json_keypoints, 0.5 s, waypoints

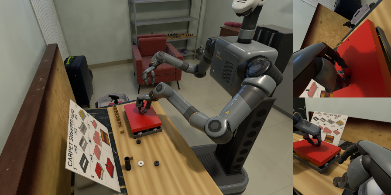R 481 -308 145, 0 59 -81, 90 36 26, 21, tips 17 21 124, 26 72 125, 6 44 75, -13 40 66. L 575 -48 102, 39 18 -90, -58 81 -9, 10, tips 16 -27 123, 25 -62 125, 6 -45 64, -14 -42 57. Base. Camera 633 766 748, -10 -82 -56, -99 13 -3
{"right": {"points": [481.5, -379.0, 241.9, 462.8, -315.7, 139.7, 499.1, -301.0, 150.2], "thumb": [16.6, 20.6, 123.7], "index": [25.8, 71.8, 124.7], "middle": [5.6, 43.6, 74.6], "ring": [-13.1, 40.3, 66.4]}, "left": {"points": [528.5, -69.8, 210.6, 566.6, -36.2, 100.8, 584.4, -60.7, 103.7], "thumb": [16.1, -26.7, 123.0], "index": [24.9, -62.5, 124.6], "middle": [5.6, -44.8, 63.7], "ring": [-13.5, -42.4, 56.9]}, "base": [0.0, 0.0, 0.000]}

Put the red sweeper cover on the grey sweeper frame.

{"right": {"points": [481.3, -379.2, 241.9, 462.6, -315.9, 139.7, 499.1, -301.1, 150.2], "thumb": [16.7, 20.4, 123.7], "index": [25.2, 71.9, 124.6], "middle": [5.6, 43.8, 74.3], "ring": [-13.3, 40.2, 65.7]}, "left": {"points": [527.4, -68.9, 199.1, 568.6, -40.2, 89.6, 580.7, -56.0, 91.9], "thumb": [17.8, -39.2, 119.6], "index": [24.0, -50.4, 120.3], "middle": [5.6, -44.8, 63.6], "ring": [-13.4, -42.4, 56.8]}}
